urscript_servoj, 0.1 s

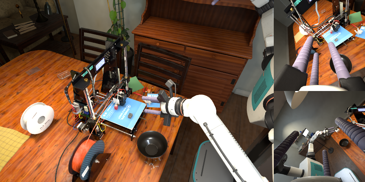R joints 152 68 65 105 14 -57 144, 492 -141 749, 19 98 -7, 98 -19 2, 116. L joints 125 97 71 135 51 58 4, 586 348 409, 86 -19 -47, -34 -91 -25, 51. Torso joints 744. Camera 406 848 1003, 30 -65 -70, -91 -42 0
servoj([2.6598, 1.1897, 1.1270, 1.8350, 0.2467, -0.9985, 2.5196]) # right
rq_move(0) # right
servoj([2.1884, 1.6904, 1.2376, 2.3599, 0.8823, 1.0210, 0.0668]) # left
rq_move(143) # left
set_torso([0.744])

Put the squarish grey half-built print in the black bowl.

servoj([2.1355, 1.5859, 1.1590, 2.3740, 0.6786, 1.0210, 0.2586]) # left
